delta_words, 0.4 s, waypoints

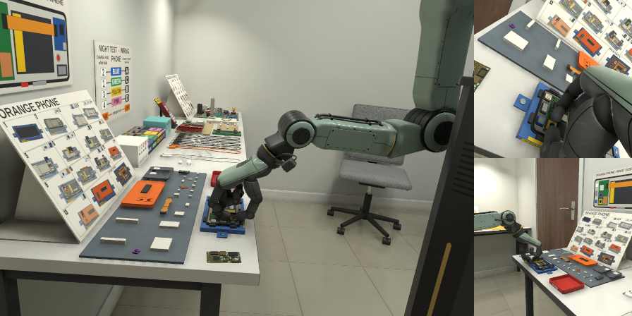R 19 361 733, 0 100 0, -99 0 12, 1, tips 22 42 129, 24 70 130, 8 54 76, -14 51 67. Base. Camera 376, 2 27 96, 100 -8 0

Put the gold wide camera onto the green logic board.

R left 4 up 13 away 11 tipaway 0 open 2t500497500i500503500m500499505r500499504 B500500500
